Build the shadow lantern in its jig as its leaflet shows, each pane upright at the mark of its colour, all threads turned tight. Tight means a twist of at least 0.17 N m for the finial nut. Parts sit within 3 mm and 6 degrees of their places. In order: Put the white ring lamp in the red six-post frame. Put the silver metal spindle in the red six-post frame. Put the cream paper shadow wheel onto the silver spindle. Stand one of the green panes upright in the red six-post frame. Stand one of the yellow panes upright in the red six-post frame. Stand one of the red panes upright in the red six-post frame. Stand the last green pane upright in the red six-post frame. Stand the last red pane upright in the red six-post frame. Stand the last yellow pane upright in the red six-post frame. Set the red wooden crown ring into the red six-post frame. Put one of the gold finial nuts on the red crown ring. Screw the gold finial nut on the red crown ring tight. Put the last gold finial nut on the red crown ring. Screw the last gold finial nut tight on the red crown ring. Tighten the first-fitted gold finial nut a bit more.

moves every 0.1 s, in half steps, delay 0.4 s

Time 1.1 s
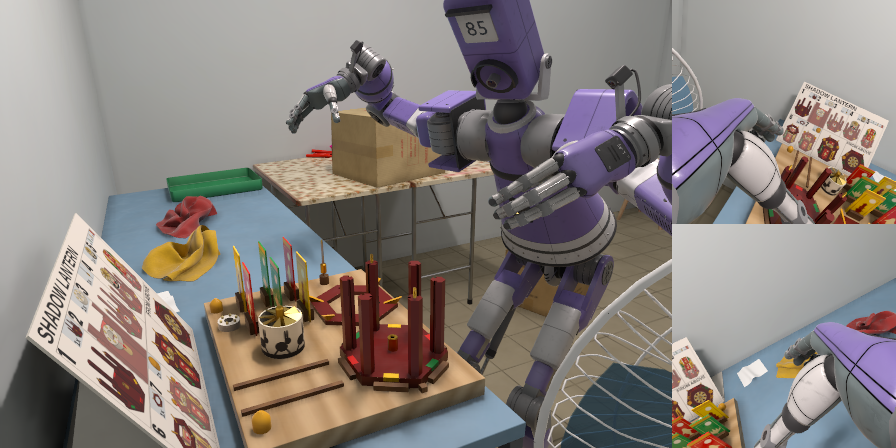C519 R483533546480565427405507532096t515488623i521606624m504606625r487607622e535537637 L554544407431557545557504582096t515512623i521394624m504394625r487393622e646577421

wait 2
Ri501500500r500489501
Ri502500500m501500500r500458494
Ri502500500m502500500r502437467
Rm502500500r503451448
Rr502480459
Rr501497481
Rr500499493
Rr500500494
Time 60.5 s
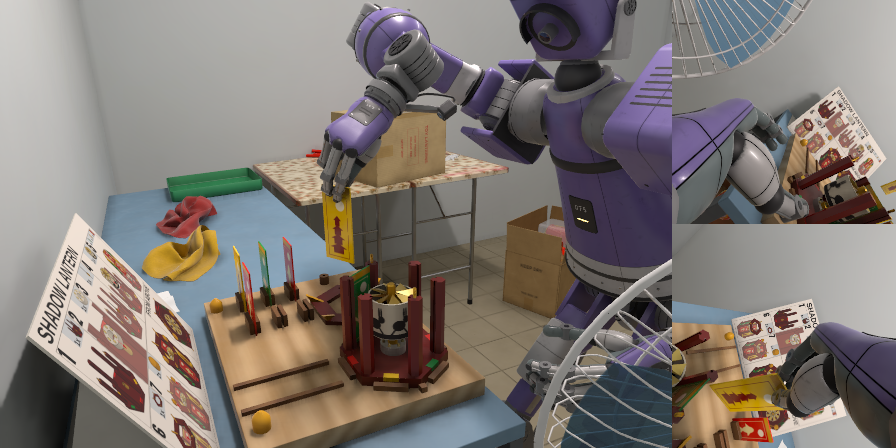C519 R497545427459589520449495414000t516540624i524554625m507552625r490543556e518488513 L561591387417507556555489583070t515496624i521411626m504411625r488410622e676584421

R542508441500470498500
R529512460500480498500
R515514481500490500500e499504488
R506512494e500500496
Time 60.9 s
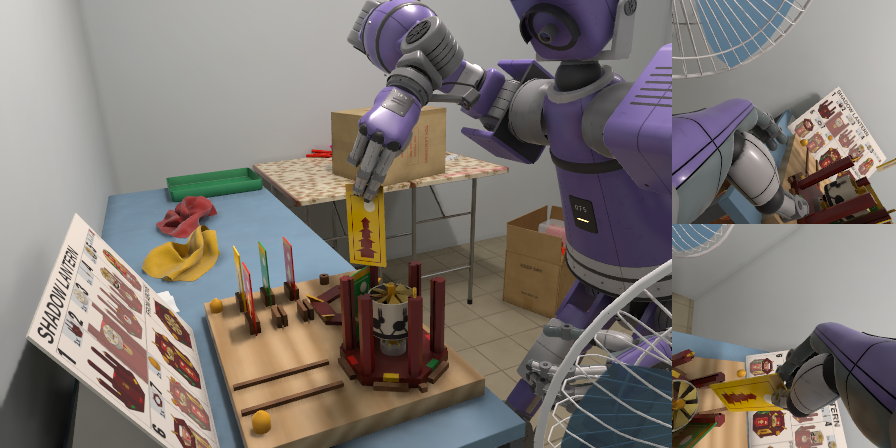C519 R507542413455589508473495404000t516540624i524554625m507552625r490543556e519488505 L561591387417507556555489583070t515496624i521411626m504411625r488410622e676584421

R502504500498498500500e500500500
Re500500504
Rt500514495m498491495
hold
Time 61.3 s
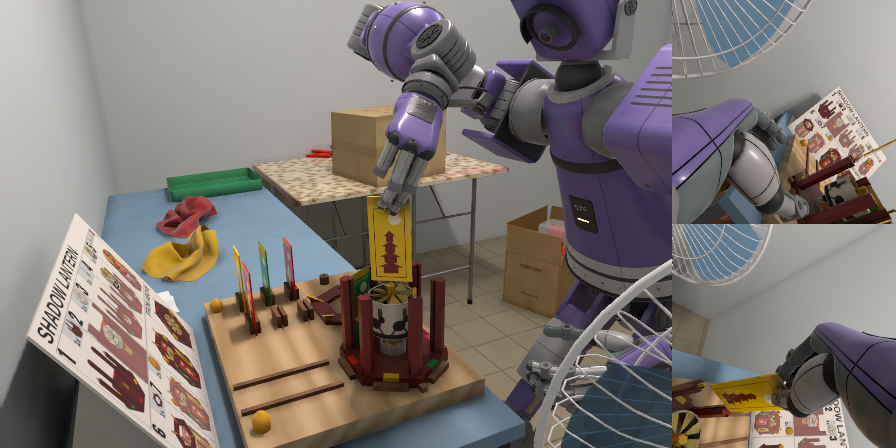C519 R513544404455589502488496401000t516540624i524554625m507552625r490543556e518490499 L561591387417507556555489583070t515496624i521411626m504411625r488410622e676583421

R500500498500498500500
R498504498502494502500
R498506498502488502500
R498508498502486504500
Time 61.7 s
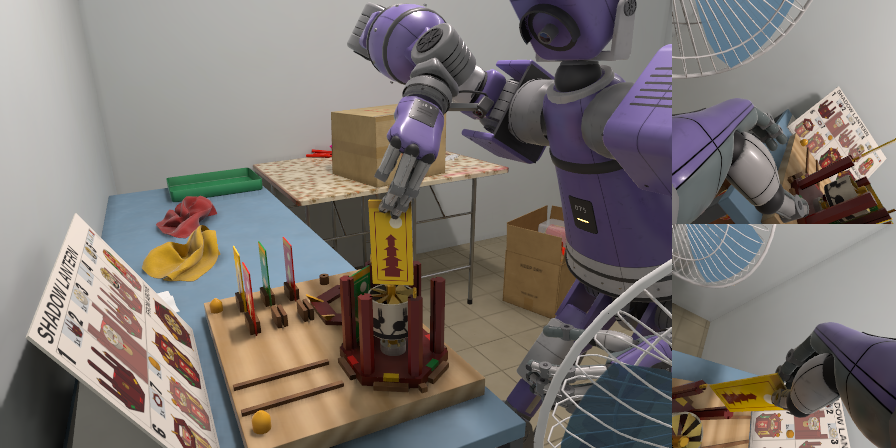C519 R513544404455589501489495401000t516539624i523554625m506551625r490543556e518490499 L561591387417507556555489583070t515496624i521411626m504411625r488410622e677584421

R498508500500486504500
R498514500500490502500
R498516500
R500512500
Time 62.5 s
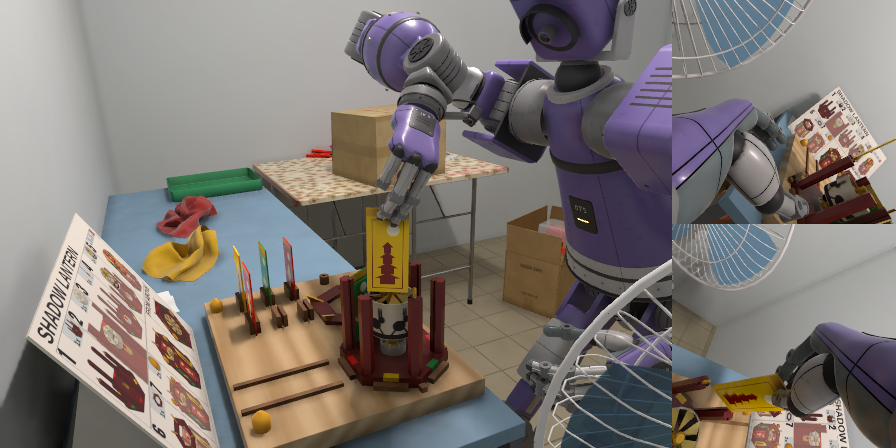C519 R513548403453588497500496400000t515539624i523553625m505551625r490543556e517493501 L561591387417507556555489583070t515496624i521411626m504411625r488410622e677584421

R500500498502502498500
R500500498504502496500
hold
R502502500
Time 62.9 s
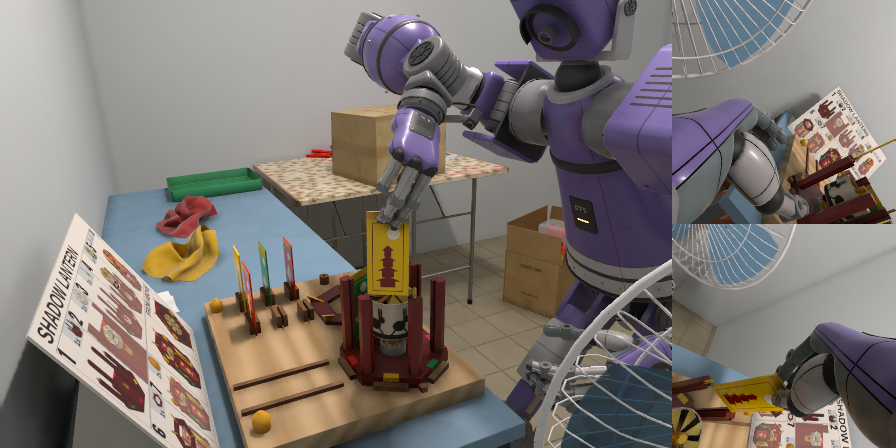C519 R513548403453588497500496400000t515539624i523553625m505551625r490543556e516493501 L561591387417507556555489583070t515496624i521411626m504411625r488410622e677584421

hold
R500502500
hold
hold
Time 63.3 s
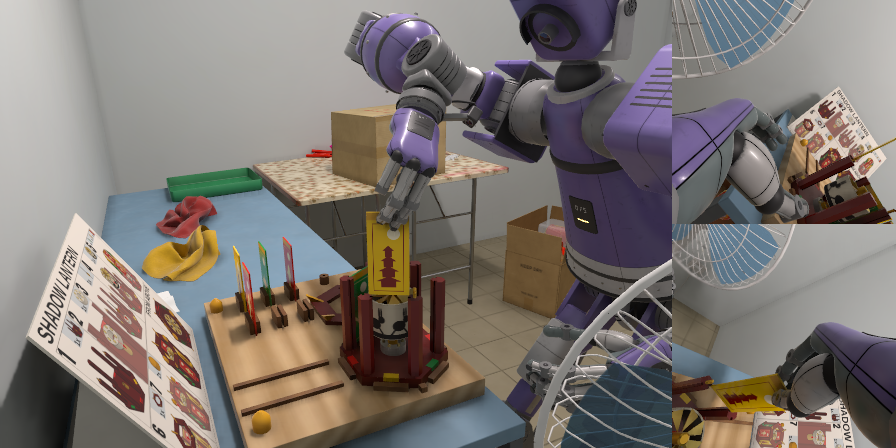C519 R513548403455589499499498400000t515539624i523553625m505551625r490543556e517493500 L561591387417507556555489583070t515496624i521411626m504411625r488410622e677584421

Rt499515495m500492496
R500502500
hold
R502506500
R502510500
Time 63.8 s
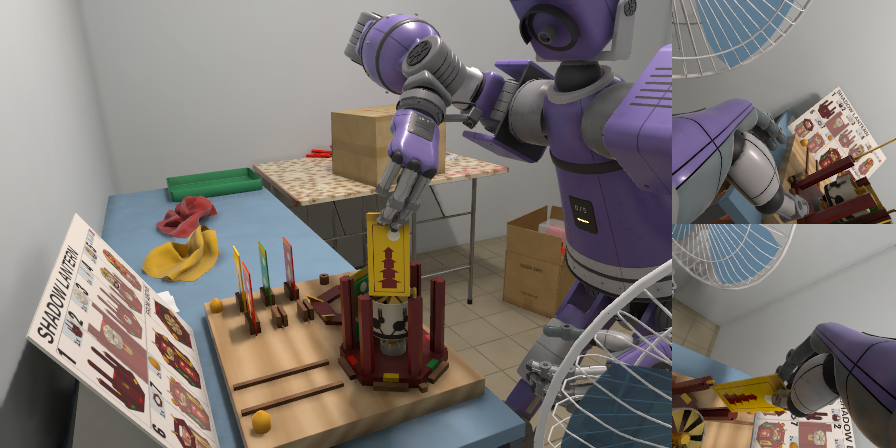C519 R513549403455589498499498400000t515539624i523553625m505551625r490543556e517493500 L561591387417507556555489583070t515496624i521411626m504411625r488410622e677584421

R502512500
R500510500
hold
hold
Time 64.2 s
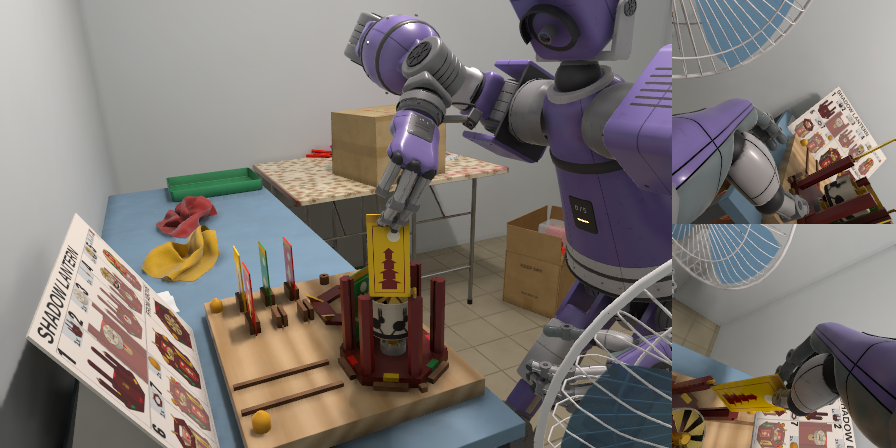C519 R513549403455589498499498400000t515539624i523553625m506552625r490543556e516493500 L561591387417507556555489583070t515496624i521411626m504411625r488410622e677584421

hold
R500516500
R500534500
R500556500498498500500
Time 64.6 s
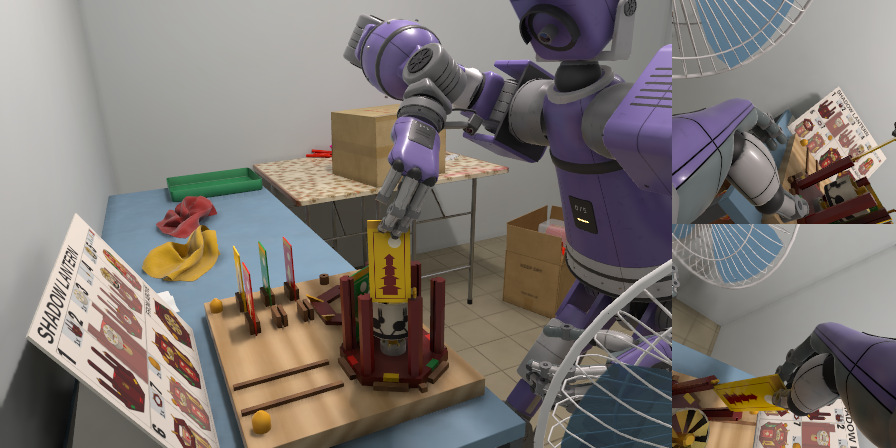C519 R513551403455589498499498400000t515539624i523553625m506552625r490543556e516494499 L561591387417507556555489583070t515496624i521411626m504411625r488410622e677584421

R500566500498498500500
R500580502
R500584500
R500576500
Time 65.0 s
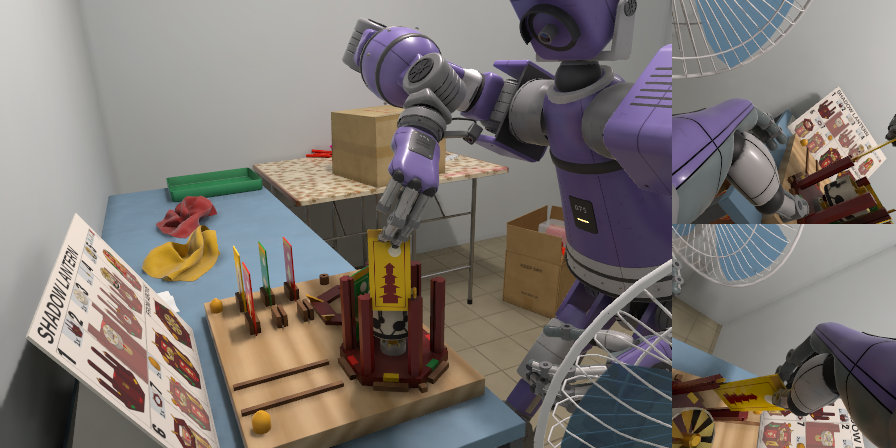C519 R513557403455589498499497400000t515539624i523553625m506552625r490543556e515497499 L561591387417507556555489583070t515496624i521411626m504411625r488410622e677584421

R500560500
R500542502e495522492
R500524500t500511496i499495498m500494496
R500512500t500504499i500498500m500498499
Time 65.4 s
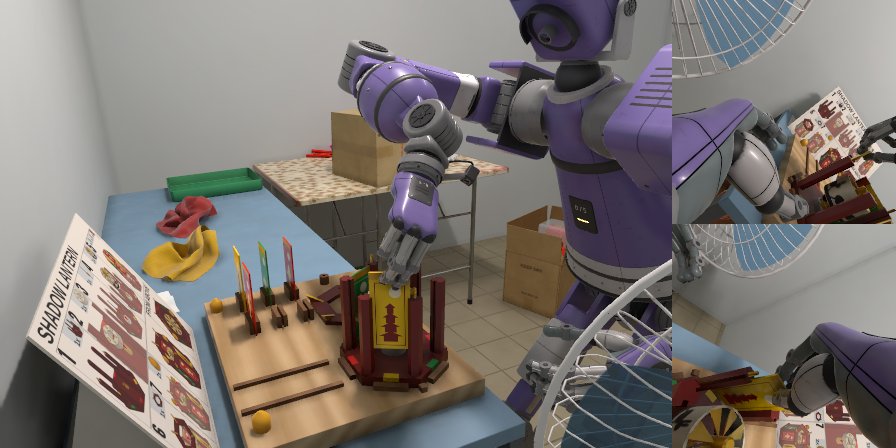C519 R513572403455589498500497400000t515539624i523554625m506552625r490543556e512505497 L561591387417507556555489583070t515496624i521411626m504411625r488410622e677584421

Rt500499500i500501500m500501500
Rt500499500i500501500m500501500
Rt500498500i500502500m500502500
Rt500498500i500503500m500502500
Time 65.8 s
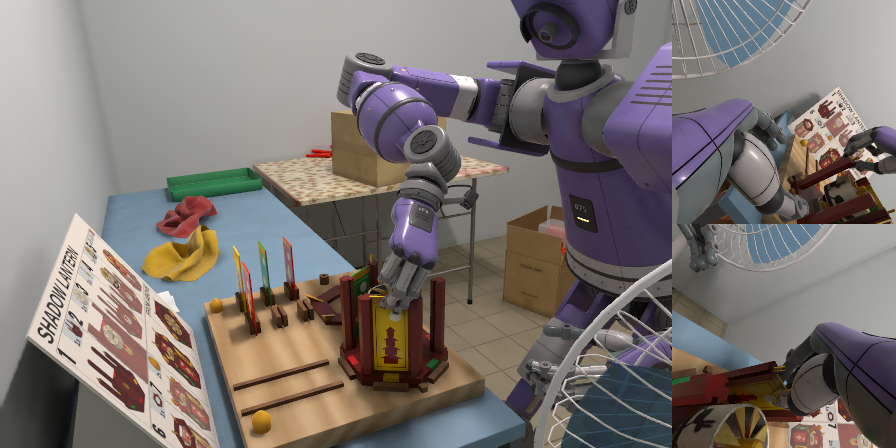C519 R513580403455589497500497400000t515539624i524554625m506552625r490543556e511511495 L561591387417507556555489583070t515496624i521411626m504411625r488410622e676583421

Rt500494500i500506500m500507500r500499502
Rt500495500m500507500r500499505
Rr500499505
Rr500499506
Rr500499505
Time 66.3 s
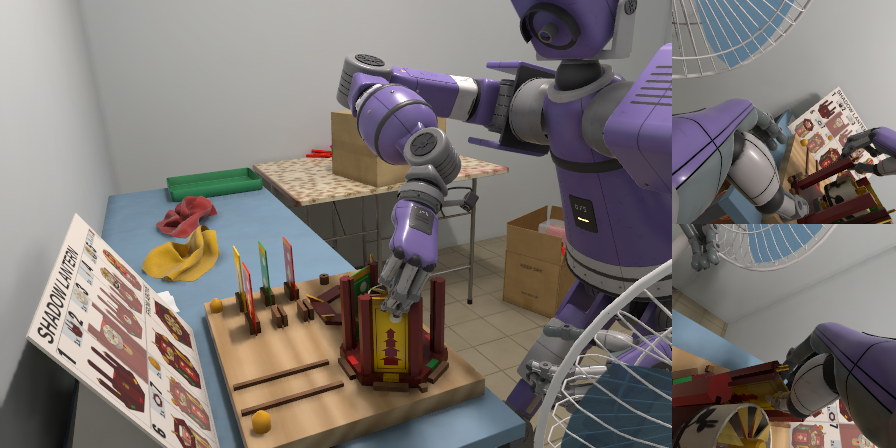C519 R513580403455589497500497400005t515536624i524557625m506555625r490543556e511511495 L561591387417507556555489583070t515496624i521411626m504411625r488410622e676583421

Rr500499504
hold
hold
R500482500i500501500m500501500
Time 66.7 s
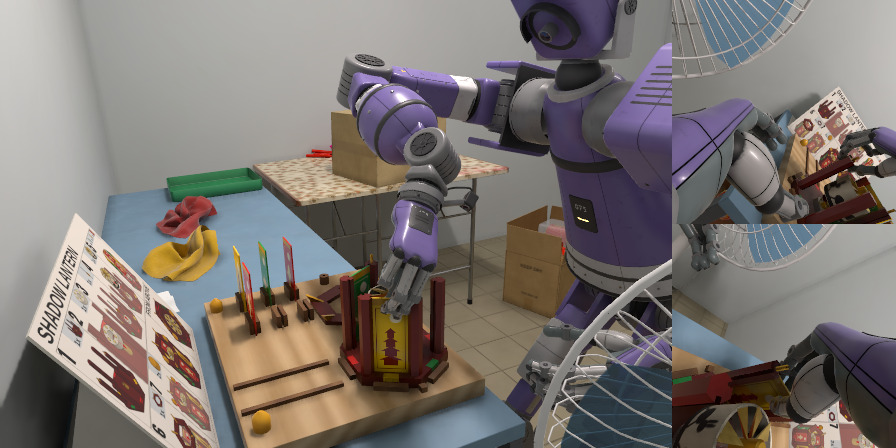C519 R513580403455589497500497400014t515532624i524561626m506561625r490541564e511511495 L561591387417507556555489583070t515496624i521411626m504411625r488410622e676583421

R500464500
R496448506498502498500
R491446515498508494500
R477460536493516488500
R466480555489524483500
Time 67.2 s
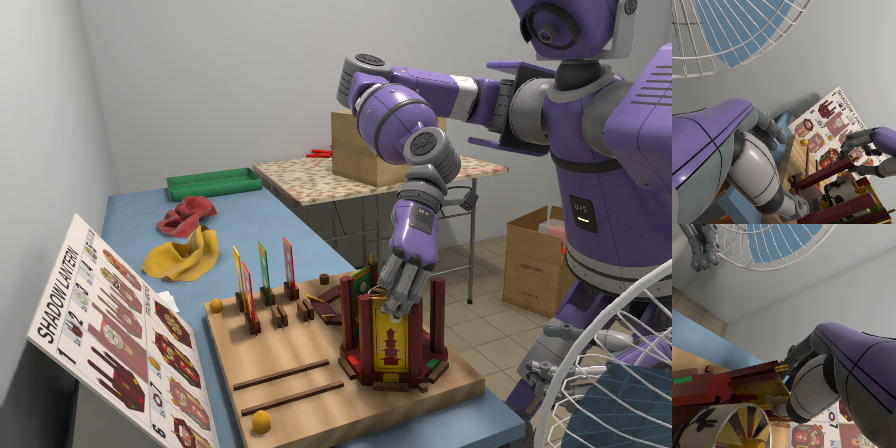C519 R513579403455589497500497400015t515532624i524561626m506561625r490540566e511510495 L561591387417507556555489583070t515496624i521411626m504411625r488410622e676583421

R457492567485528481500
R457494569484530479500
R457494567486530479500
R457494567486530479500e506514582
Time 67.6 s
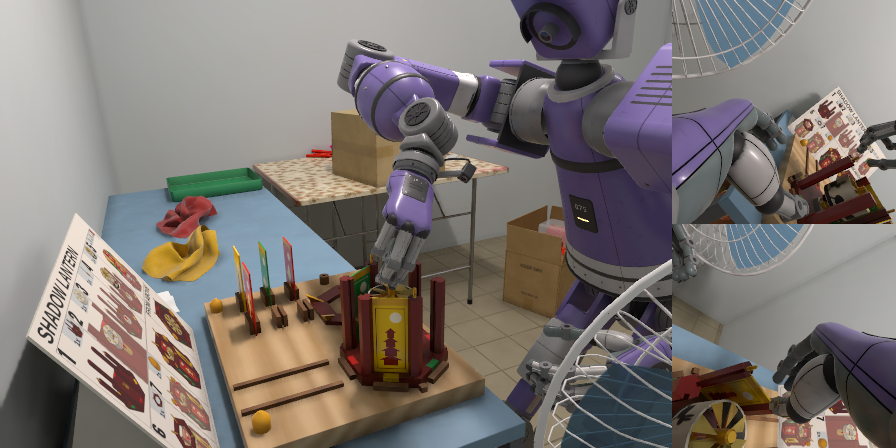C519 R511569406458591498494495400016t515532624i524562626m506562625r490540566e511505501 L561591387417507556555489583070t515496624i521411626m504411625r488410622e676583421

R457494569485530481500e512510581
R457496569485530481500
R457494569487530481500
R459496567486528479500
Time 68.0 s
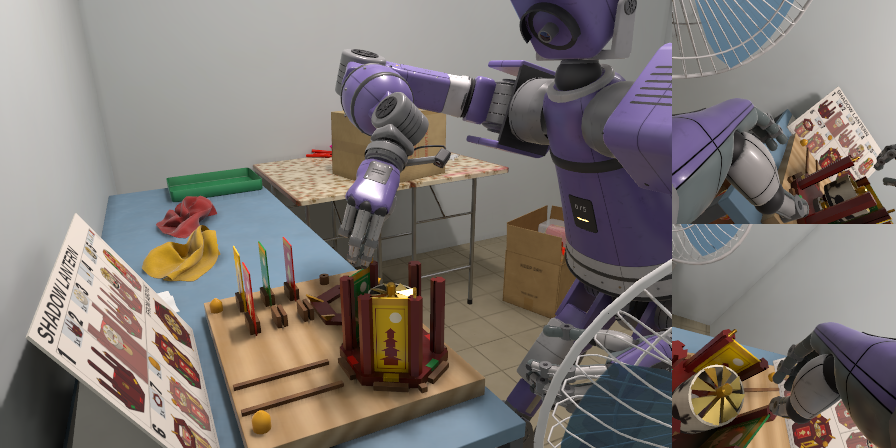C519 R503567420471596495473486405016t515532624i524562626m506562625r490540566e510509519 L561591387417507556555489583070t515496624i521411626m504411625r488410622e676583421

R459496567486528479500
R457496569484530479500
R457498569485530481500
R457504569487530481500
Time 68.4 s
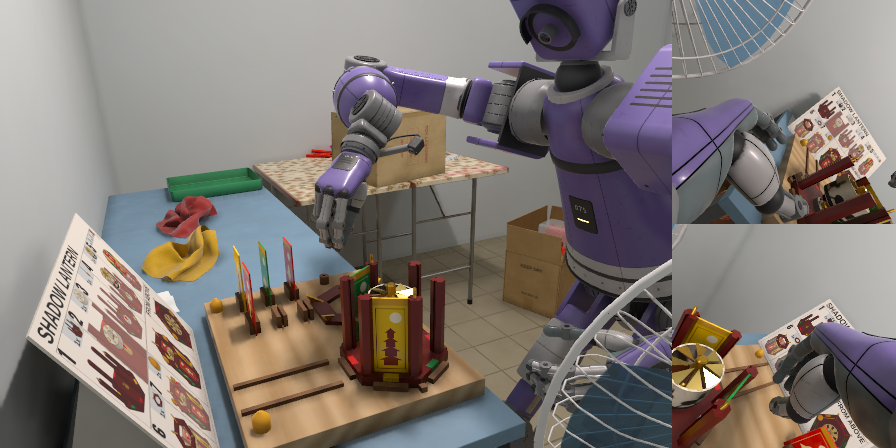C519 R494566434483598489451482415016t515532624i524562626m506562625r490540566e513512535 L561591387417507556555489583070t515496624i521411626m504411625r488410622e677584421

R459512567486530479500e530516550
R459518565484530479500e530516546
R461526563485530481500e527518540
R463534565487530481500
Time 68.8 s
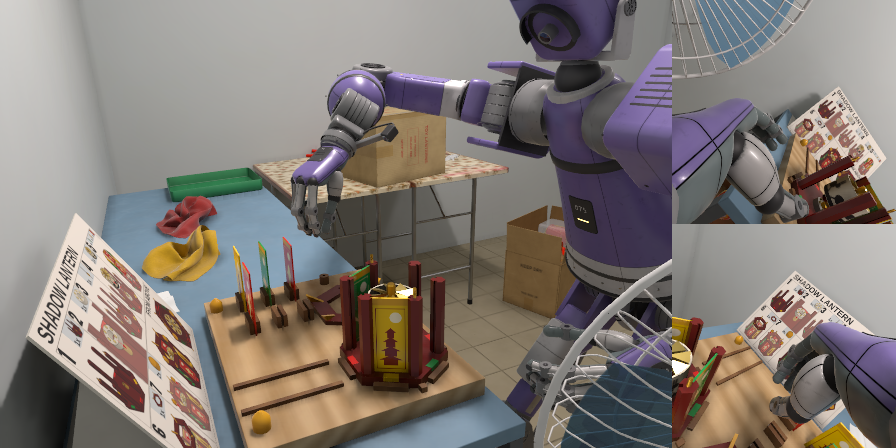C519 R485566450495598480430482431016t515532624i524562626m506562625r490540566e520517552 L561591387417507556555489583070t515496624i521411626m504411625r488410622e677584421

R465534563487528481500
R465536563487528481500
R468540555487526483500
R475542542489520487500t500503500i500497500m500497500
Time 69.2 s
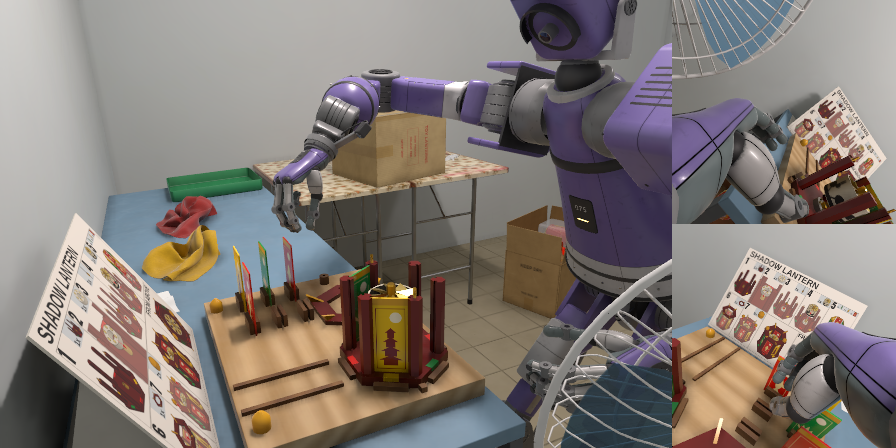C519 R477570463504595469415487449016t515532624i524562626m506562625r490540566e526521560 L561591387417507556555489583070t515496624i521411626m504411625r488410622e676584421

R484540525493512490500t500505500i500495500m500495500
R495532510t500505500i500494500
R500520502t500505500i500494500m500495500
Rt500505500i500494500m500495500
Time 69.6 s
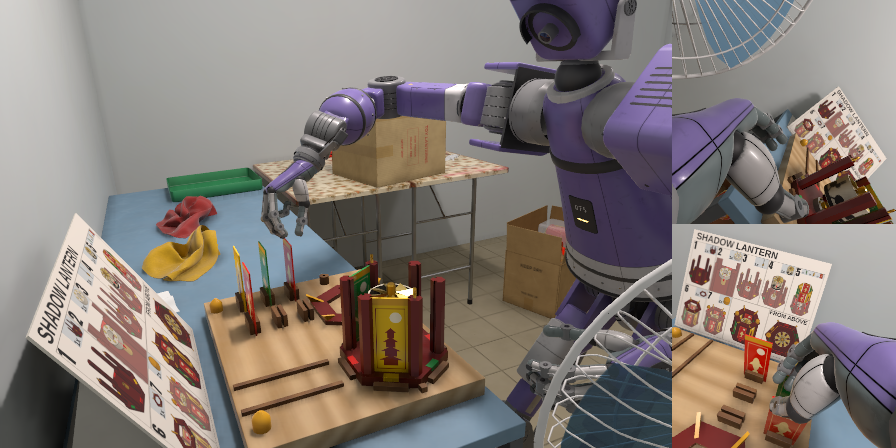C519 R471576473509591460406494465016t515532624i524562626m506562625r490540566e529524564 L561591387417507556555489583070t515496624i521411626m504411625r488410622e676584421

Rt500505500i500494500m500495500
Rt500501499i500498499m500499499
Rt501508497i499496498m500497498r500500499
Rt502515494i498494496m500495496r500500497
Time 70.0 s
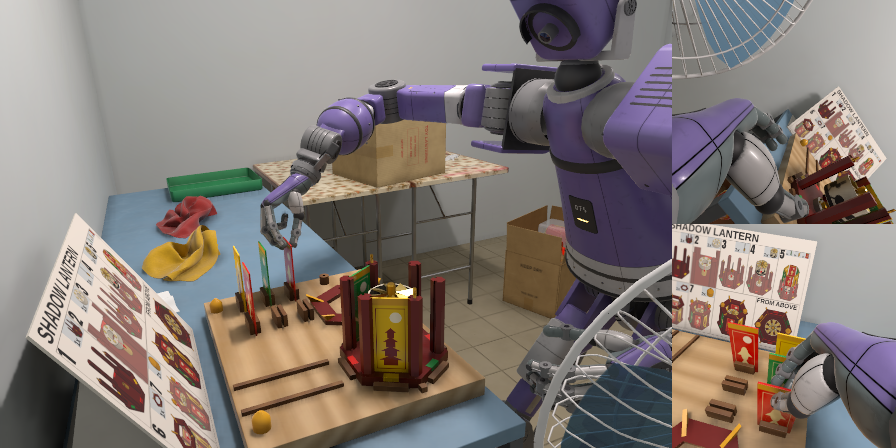C519 R469583476511590457405497470003t515538625i524555626m506556625r490540566e530527565 L561591387417507556555489583070t515496624i521411626m504411625r488410622e676584421

Rt502519493i498495497m500493497
Ri498494496m500494497r500500497
R500498500i498491497m499492497r500500497
R500484500
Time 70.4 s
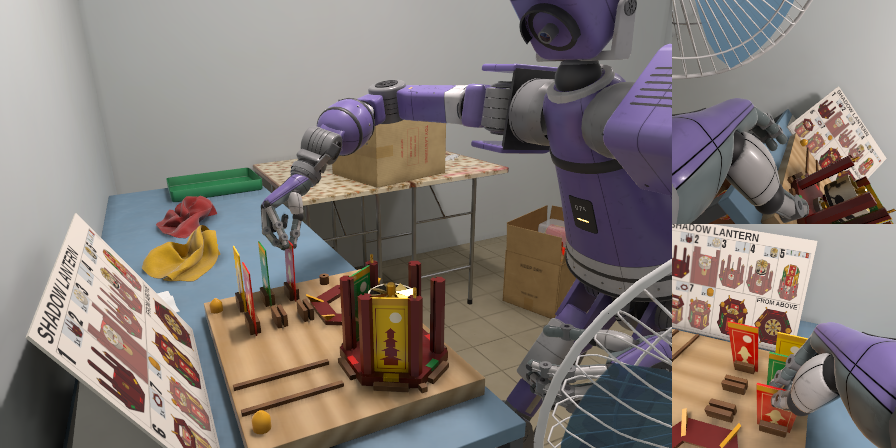C519 R469583476511590457405497470000t515538625i524551626m506553625r490540565e530527565 L561591387417507556555489583070t515496624i521411626m504411625r488410622e676584421

R500466498i498490496r500500497
R502448494
R507440487r500501497
R517440465e489476487
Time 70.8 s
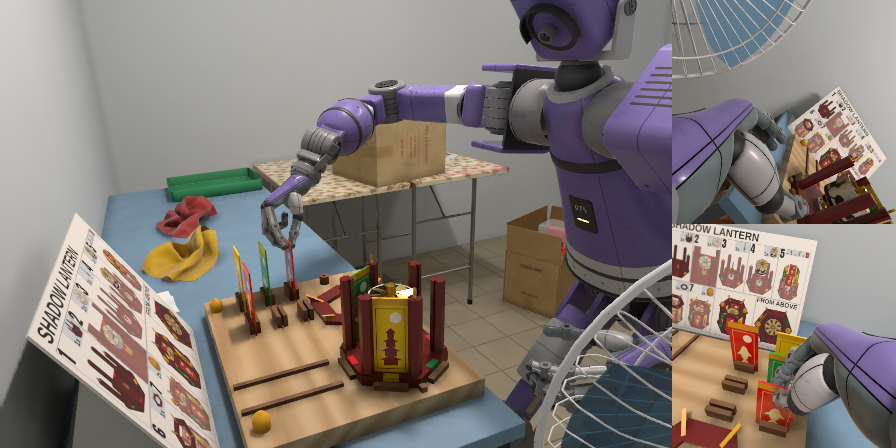C519 R469583476511590457405497470000t515540624i524553626m506554625r490541561e530527565 L561591387417507556555489583070t515496624i521411626m504411625r488410622e676584421

R530442440e478470476
R538444421i497492497m500492496r500501499e469468462
R540448419e469470458
R540446419
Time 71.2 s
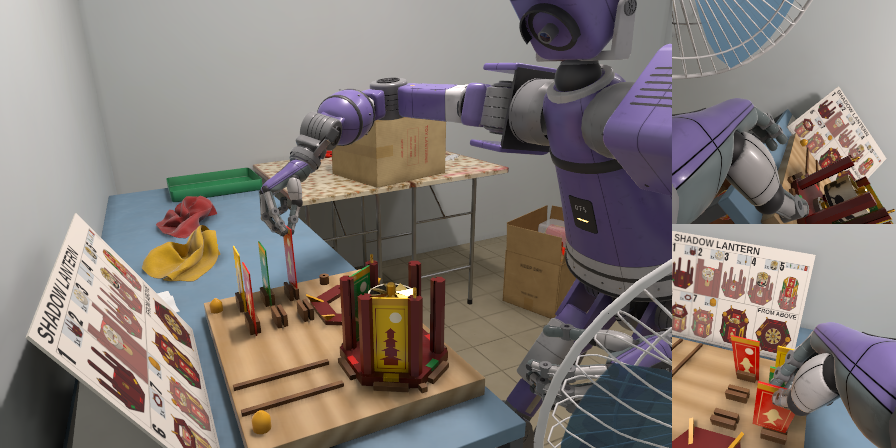C519 R470574475510590457405497470000t515540624i524552625m506554625r490541558e530525566 L561591387417507556555489583070t515496624i521411626m504411625r488410622e676584421

R542446415
R542448413
R544454412
R543458410e472456422
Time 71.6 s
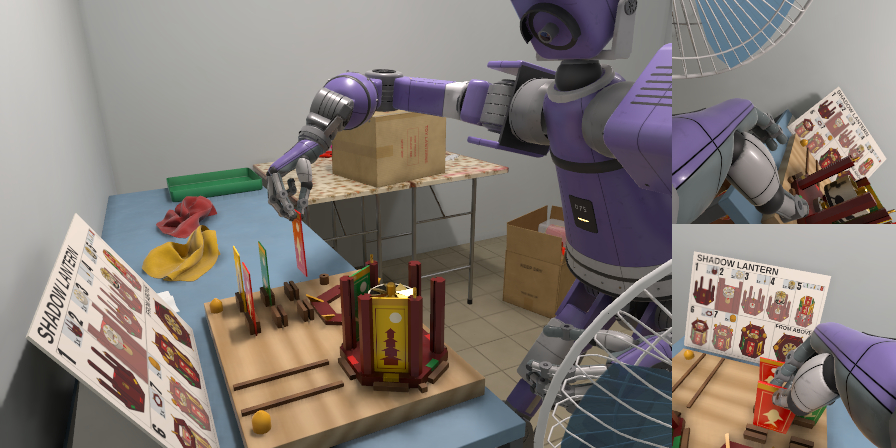C519 R477562461510590457404497471000t515540624i524553626m506554625r490542556e525518559 L561591387417507556555489583070t515496624i521411626m504411625r488410622e676583421

R543464408
R545470406
R545476408
R544476412
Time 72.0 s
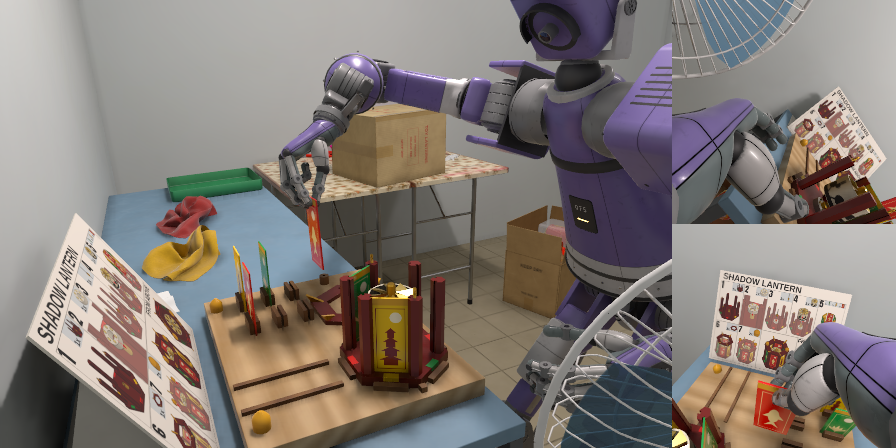C519 R485552444510590457404497470000t515540624i524553626m507553625r490542556e518512546 L561591387417507556555489583070t515496624i521411626m504411625r488410622e676583421

R538482425
R526494450
R512504473
R503506492
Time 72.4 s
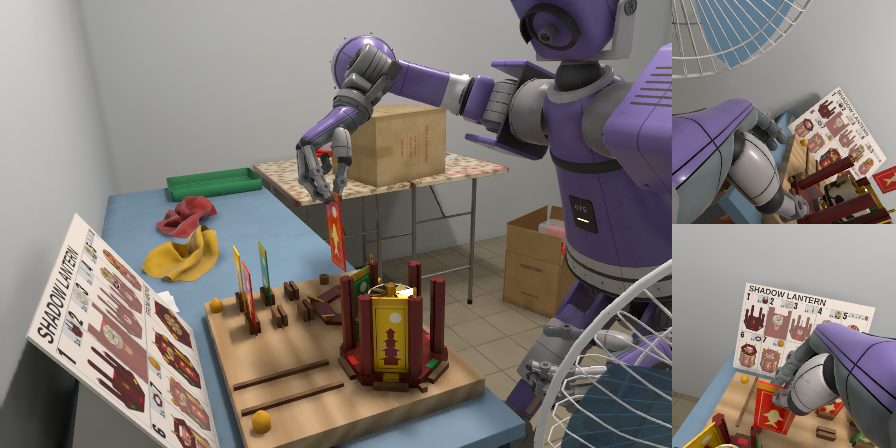C519 R495546425511590457405497470000t515540624i524553626m507553625r490542556e513504529 L561591387417507556555489583070t515496624i521411626m504411625r488410622e676583421

hold
hold
hold
R500504500504500506500
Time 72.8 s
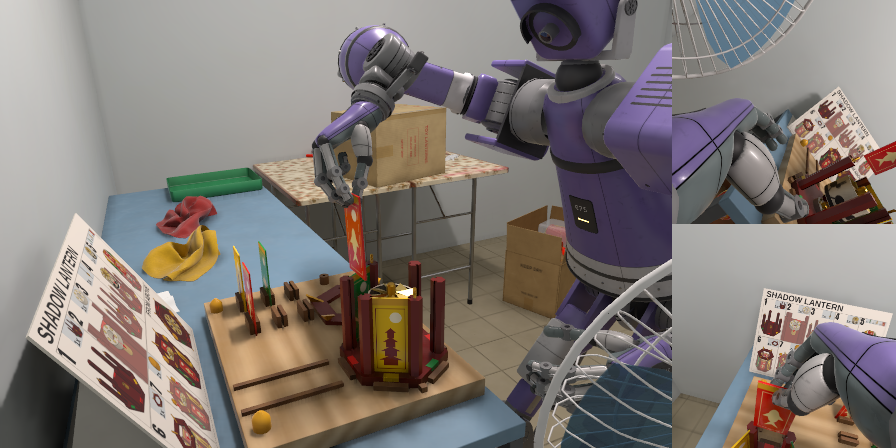C519 R500544413511590457404497471000t515540624i524553626m507553625r490542556e512502517 L561591387417507556555489583070t515496624i521411626m504411625r488410622e676583421

R500510500507500510500e503490488
R500516498507500508500e501494488
R500518500e500500494
R500514500
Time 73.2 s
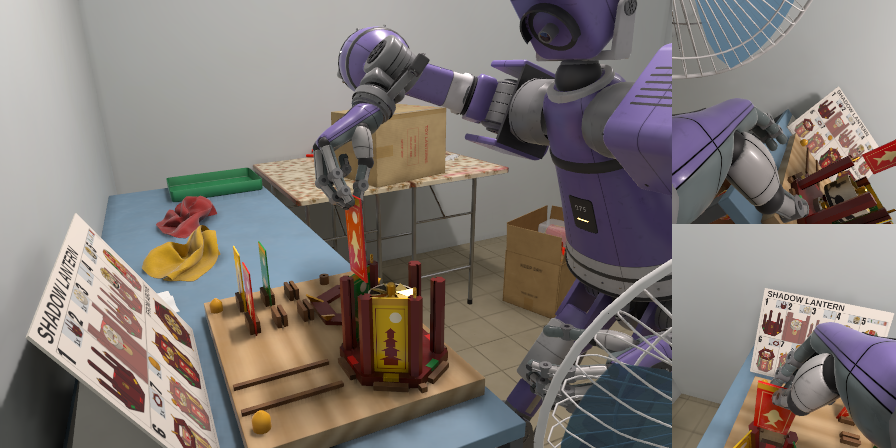C519 R500544413510590457405497470000t515540624i524553626m507553625r490542556e512502517 L561591387417507556555489583070t515496624i521411626m504411625r488410622e676583421

hold
hold
R500500500
hold
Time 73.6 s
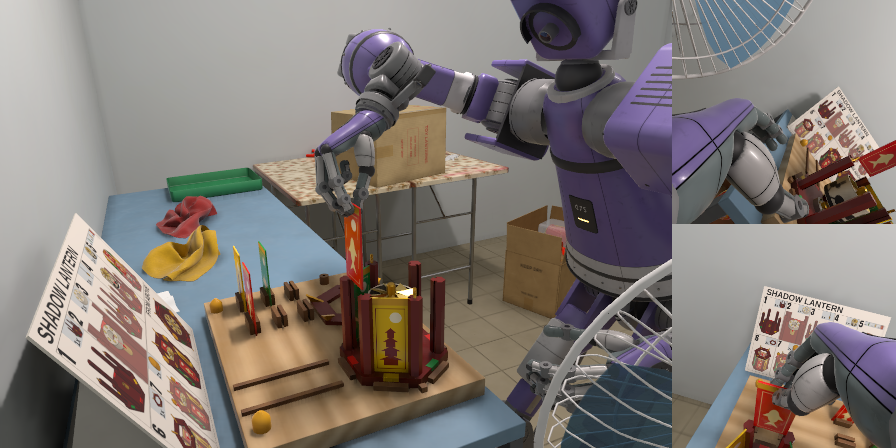C519 R500547413506592461405494470000t515540624i524553626m507553625r490542556e512501515 L561591387417507556555489583070t515496624i521411626m504411625r488410622e676583421

R500502500
hold
R502506500
R502510500
R500514500
R500512500
hold
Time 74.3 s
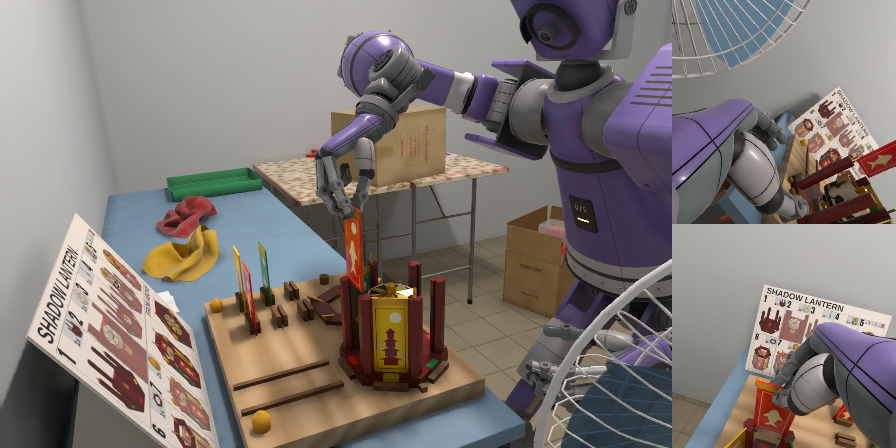C519 R500548413506592461405494470000t515540624i524553626m507553625r490542556e512501515 L561591387417507556555489583070t515496624i521411626m504411625r488410622e676583421

Rt503516494m499491495r500501499
hold
hold
R500516500
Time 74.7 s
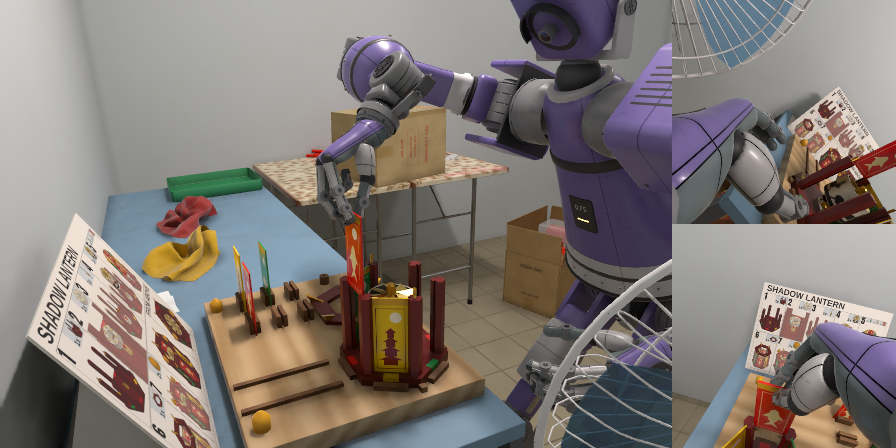C519 R500551413506592461405494470000t515540624i524553626m507553625r490542556e512503515 L561591387417507556555489583070t515496624i521411626m504411625r488410622e676583421

R498534500
R498556500500500498500
R500566500
R502580500
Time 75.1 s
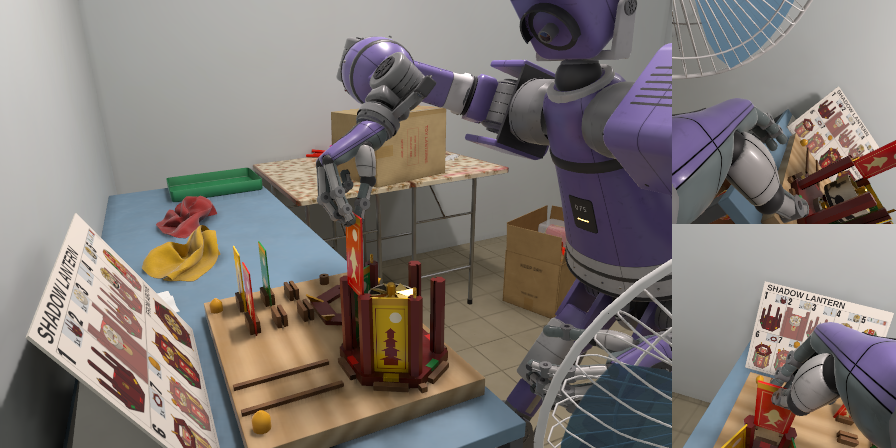C519 R500551413506592461405494470000t515540624i524553626m506553625r490543555e512503515 L561591387417507556555489583070t515496624i521411626m504411625r488410622e676583421

R502582500e491540491
R500578502
R500560502
R500542500
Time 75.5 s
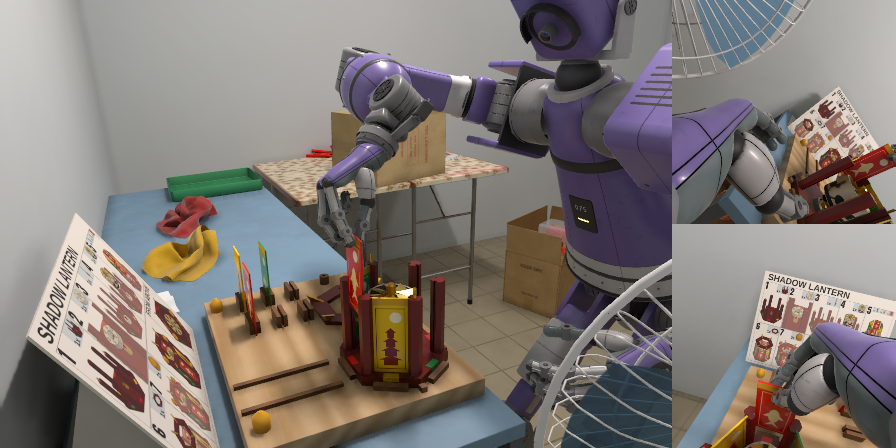C519 R500561413507592461405495470000t515540624i524553626m506553625r490543555e510508514 L561591387417507556555489583070t515496624i521411626m504411625r488410622e676583421

R500528500t502512496i499494498m499494497
Rt501504499i500498499m500498499
Rt500499500i500501500m500501500
R502500500t500499500m500501500
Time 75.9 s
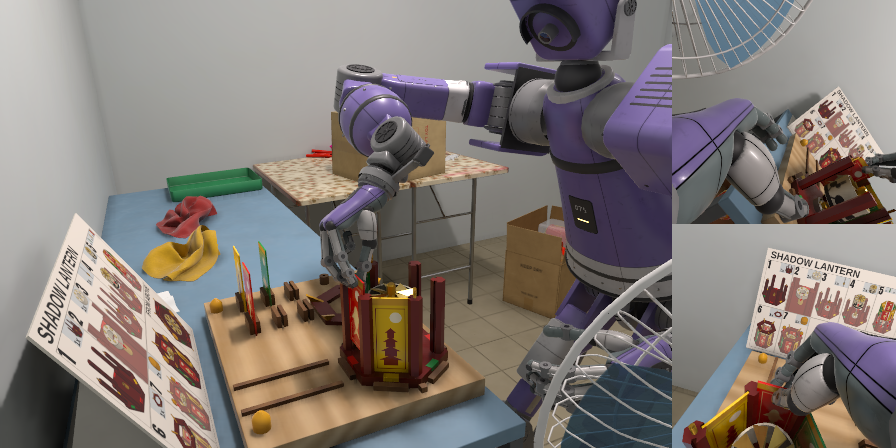C519 R500577413507592461405495470000t515540624i524553626m506553625r490543555e508518512 L561591387417507556555489583070t515496624i521411626m504411625r488410622e677584421

Rt500498500i499502500m500502500
Rt500498500i499502500m500502500
R500500500t500495500i500507500m500505500r500499502
Rt500495500m500505500r500499505
